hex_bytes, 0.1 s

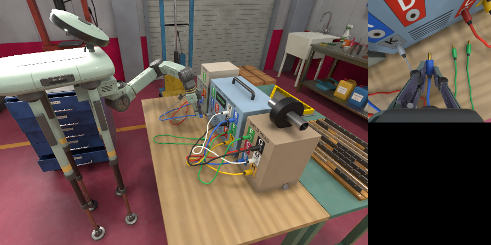R 84 615 974, 29 95 -6, -21 0 -98, 16. Base. Camera 1549, 0 57 82, 100 0 0

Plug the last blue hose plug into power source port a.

85F7587A585F7D66A4FFD800800800
